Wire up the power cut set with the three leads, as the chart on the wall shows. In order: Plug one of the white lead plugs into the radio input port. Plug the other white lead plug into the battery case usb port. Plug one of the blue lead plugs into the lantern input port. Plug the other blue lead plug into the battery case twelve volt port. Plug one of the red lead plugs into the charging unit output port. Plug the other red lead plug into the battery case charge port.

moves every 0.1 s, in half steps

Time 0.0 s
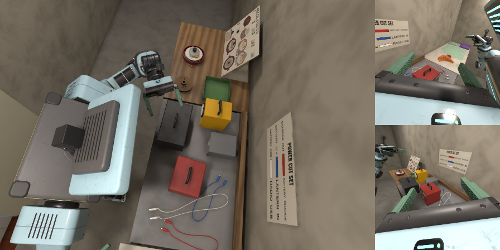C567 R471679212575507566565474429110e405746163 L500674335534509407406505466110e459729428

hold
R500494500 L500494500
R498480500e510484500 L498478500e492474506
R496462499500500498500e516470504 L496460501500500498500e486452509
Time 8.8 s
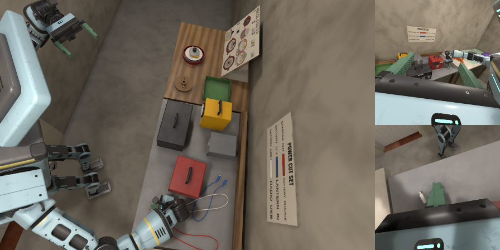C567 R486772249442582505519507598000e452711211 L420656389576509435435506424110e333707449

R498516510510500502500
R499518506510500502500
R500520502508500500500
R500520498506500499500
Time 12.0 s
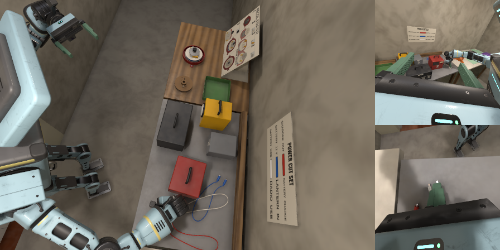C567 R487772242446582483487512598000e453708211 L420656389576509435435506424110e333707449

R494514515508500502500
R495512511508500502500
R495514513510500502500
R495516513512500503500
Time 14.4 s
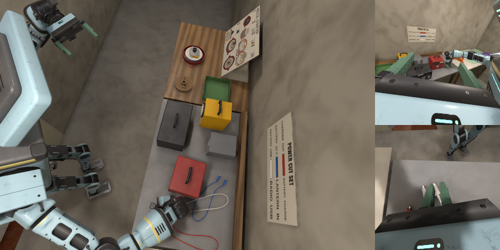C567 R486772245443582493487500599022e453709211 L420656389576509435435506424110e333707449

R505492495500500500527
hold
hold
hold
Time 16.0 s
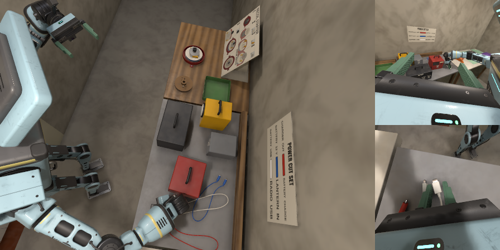C567 R487776243445582482470501595026e455709214 L420656389576509435435506424110e333707449

hold
hold
R500506500502500500474
hold
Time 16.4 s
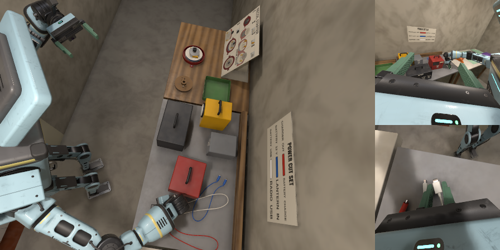C567 R488776242445582483471501596018e455709214 L420656389576509435435506424110e333707449

hold
hold
hold
hold
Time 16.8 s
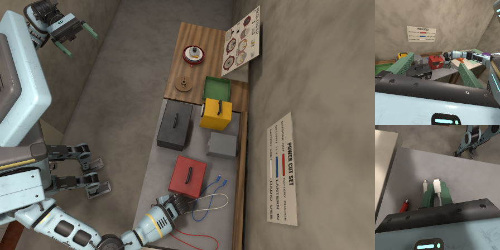C567 R488776242445582482470501596017e455709214 L420656389576509435435506424110e333707449

R497478505
R497454505502504500500
R499450506500516500500
R497470514500528502500
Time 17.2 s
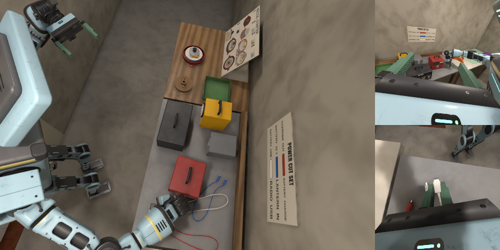C567 R487769244444582487478500597017e454706212 L420656389576509435435506424110e333707449

R496484518500534502500
R498490518500538500500
R498494518500538500500
R497494520502538500500
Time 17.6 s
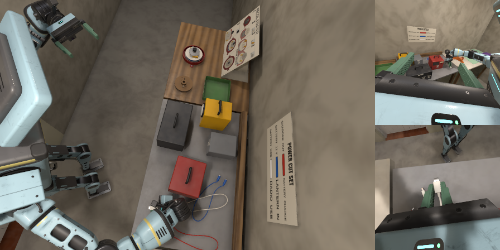C567 R487767248443582502505501600017e453706210 L420656389576509435435506424110e333707449

R497494520502538500500
R500492518500540500500
R498494518500540500500
R500494518500538500500
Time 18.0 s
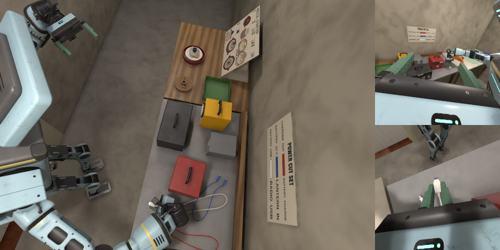C567 R486765252446582519534500594017e450705206 L420656389576509435435506424110e333707449

R499494520502538500500
R500494518502538500500
R500494518500538500500
R502494519500538500500
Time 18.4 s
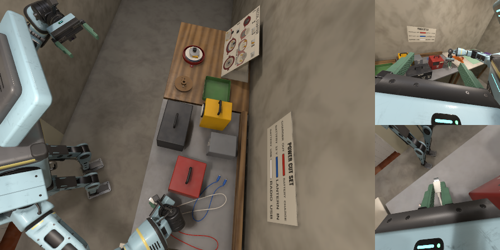C567 R486764256452582532556500583017e447704201 L420656389576509435435506424110e333707449

R502494519502538500500
R502494519502540500500
R502494519500540500500
R502494517500538500500
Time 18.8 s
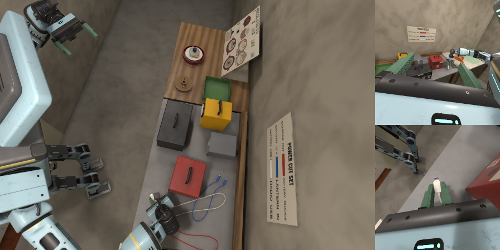C567 R487763260465582545580500560017e443701196 L420656389576509435435506424110e333707449

R502494517502538500500
R502494519502538500500
R504494519500538500500
R504494519500538500500
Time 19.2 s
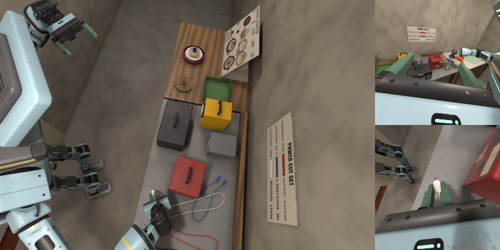C567 R488762264479582553594500535017e439698192 L420656389576509435435506424110e333707449

R504494519500538500500
R506494520500538500500
R506494520502538500500
R506496520502538500500
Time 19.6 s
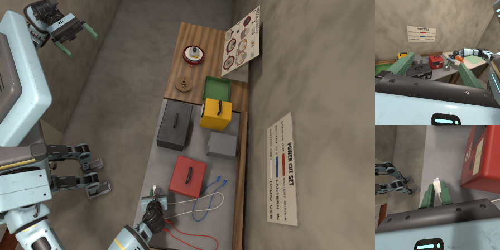C567 R489761269495582557600500508017e436695189 L420656389576509435435506424110e333707449

R506496520500540500500
R504494519500540500500
R504494519500538500500
R506496520500538500500
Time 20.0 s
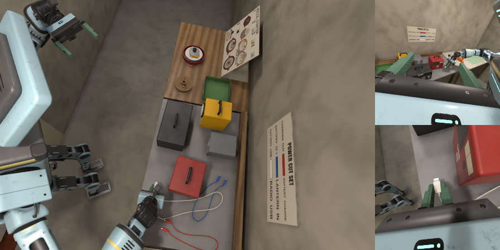C567 R490760273512582556598500479017e434693187 L420656389576509435435506424110e333707449

R506498520502540500500
R506498518502540500500
R506500518500538502500
R506502518500538502500
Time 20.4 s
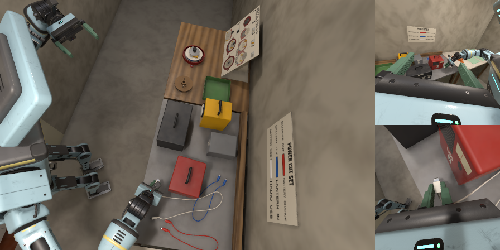C567 R491760277527582551588501452017e434694187 L420656389576509435435506424110e333707449

R506502518500540500500e512506509
R506502518500540500500
R506502518502540500500
R505506515500540500500
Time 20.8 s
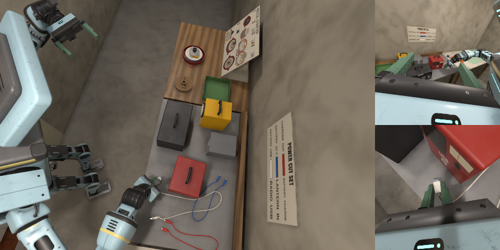C567 R492760281540582541570501429017e437696190 L420656389576509435435506424110e333707449

R505504515500540500500
R505502515500540500500
R505504515500538500500
R505506515500538500500
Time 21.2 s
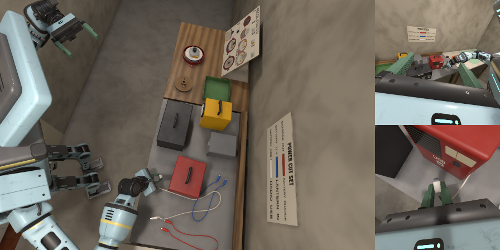C567 R493761284551582527548500412017e442703195 L420656389576509435435506424110e333707449

R505506514501540502500
R505506514501540502500
R505508514500538500500
R503508515498538500500
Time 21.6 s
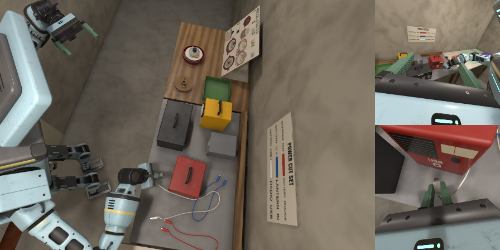C567 R494763287556582512521501402017e447711204 L420656389576509435435506424110e333707449

R503508513500540500500
R505506514500540500500
R503508513500538500500
R503508515500538500500
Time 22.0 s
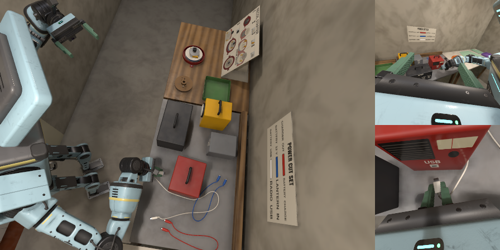C567 R495764290557582496492501400017e451718214 L420656389576509435435506424110e333707449

R506510512500536500500
R510512509500530500500
R516516502500518500500e507506524
R519518498
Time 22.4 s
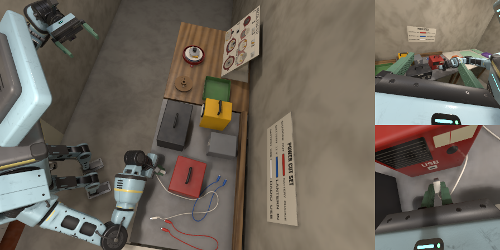C567 R497766291556582485474501403017e453723223 L420656389576509435435506424110e333707449

R513512497
hold
hold
hold
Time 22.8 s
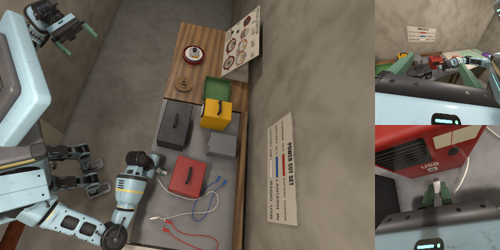C567 R499768291556582485474501403017e453722223 L420656389576509435435506424110e333707449

hold
R506500499
R513500499
R518500500500498502500
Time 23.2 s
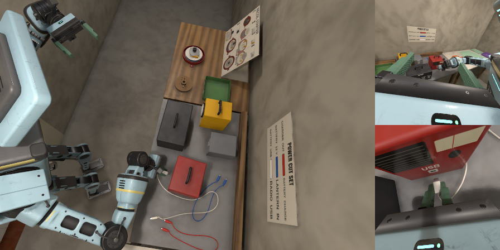C567 R501768291556582485474500403017e453722223 L420656389576509435435506424110e333707449

R518500500
R516498500
R515500497
R513500497
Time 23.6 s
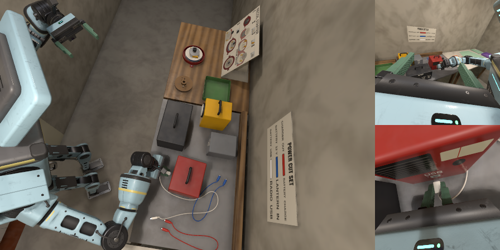C567 R504768290555582486475500403017e454722224 L420656389576509435435506424110e333707449

R511500496
R511500496
R511500496
R515500495
